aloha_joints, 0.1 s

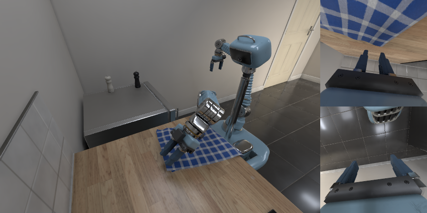R joints -12 12 16 63 -23 114 21, 425 -202 931, 0 0 -100, 0 100 0, 94. L joints 20 -16 -117 52 36 77 -48, -272 659 960, 2 72 -69, -100 1 -1, 34. Torso joints 238. Camera -575 806 1405, 77 -33 -55, -41 -91 -4
[0.351, -0.280, -2.042, 0.906, 0.628, 1.337, -0.844, 0.36, -0.207, 0.205, 0.287, 1.102, -0.399, 1.985, 0.359, 1.00, 0.238]

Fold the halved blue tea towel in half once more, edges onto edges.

[0.251, -0.350, -2.064, 0.856, 0.538, 1.371, -0.833, 0.34, -0.207, 0.205, 0.287, 1.102, -0.399, 1.985, 0.359, 1.00, 0.238]
